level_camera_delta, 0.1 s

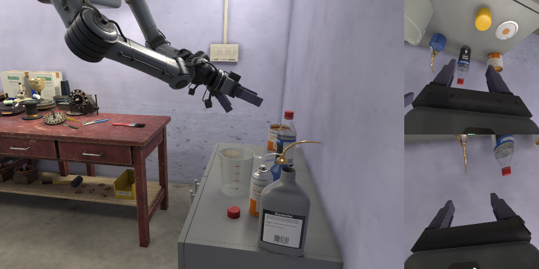R 178 191 959, 91 42 2, -2 0 100, 84. L 105 262 1152, 57 82 -1, 3 -1 100, 70. Base. Camera 520, 0 32 95, 100 -1 0

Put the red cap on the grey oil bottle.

R500500498500500500500 L500500498500500500500 B502454464
